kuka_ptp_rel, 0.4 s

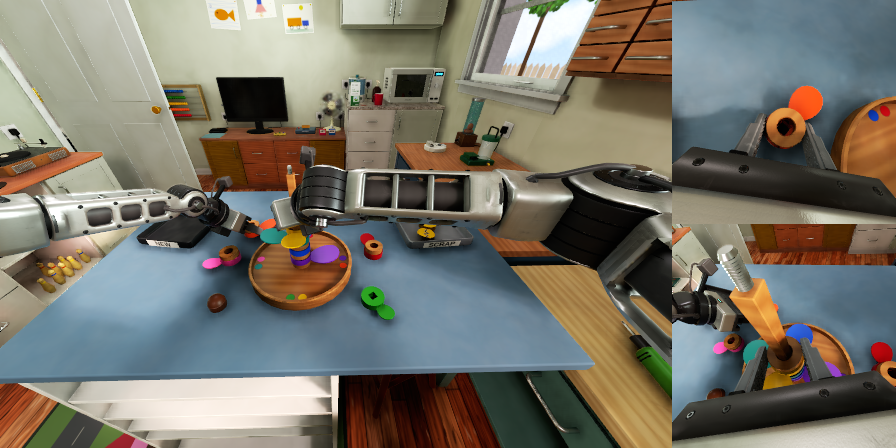R joints 92 4 -93 92 -133 61 66, 511 153 156, 63 44 -64, 57 -82 0, 45. L joints 89 56 -109 78 -85 31 -1, 616 334 29, 60 -23 -77, -36 -93 1, 49. Torso joints 360. Base. Head 8 36. Camera 127 12 429, 80 11 -59, 14 -99 0

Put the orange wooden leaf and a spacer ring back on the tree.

R: PTP_REL {A1 -0.12, A2 0.02, A3 -0.05, A4 0.08, A5 -0.20, A6 -0.02, A7 0.09}
R: GRIP(61.2)
L: PTP_REL {A1 8.50, A2 2.27, A3 0.42, A4 4.24, A5 1.22, A6 8.03, A7 0.77}
L: GRIP(42.8)
SET_torso({t1 -0.9})
